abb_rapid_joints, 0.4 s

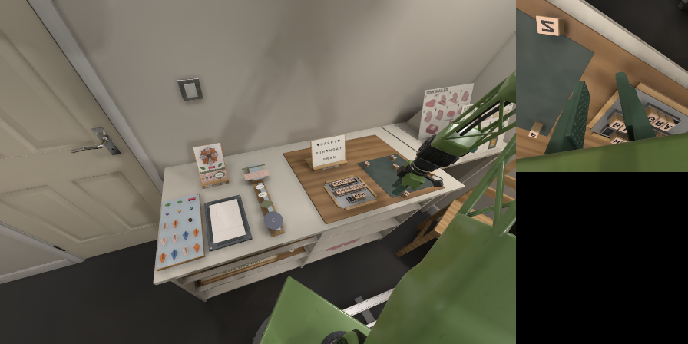R joints 5 33 120 8 25 -105, 732 -40 66, 4 6 -100, -100 -6 -4, 33. Torso joints 565. Base. Camera 8 237 687, 59 36 -73, 52 -85 0
MoveAbsJ [4.6,33.2,120.0,7.9,25.2,-105.0], vmax, fine, tool0;
g_MoveTo 32.9;
Set_torso [565.3];
Set_base [0.0,0.0,0.0];

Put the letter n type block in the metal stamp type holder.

MoveAbsJ [9.7,36.9,114.7,10.7,25.9,-92.7], vmax, fine, tool0;
Set_base [-0.1,0.0,0.0];
